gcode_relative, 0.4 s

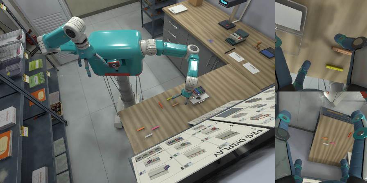R 353 -24 501, 0 0 -100, 0 100 0, 126, tips 0 -73 123, 72 0 123, 0 72 123, -72 0 123. L 293 549 62, 1 0 -100, 100 5 1, 68, tips 0 40 123, 96 0 109, 0 -41 123, -97 0 108. Base. Camera 873 300 1027, -55 -11 -83, -7 99 -8

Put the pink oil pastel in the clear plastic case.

T2 G91 G1 X73.9 Y-75.6 Z-0.5 A-0.1 B0.1 C-21.2 S68.2
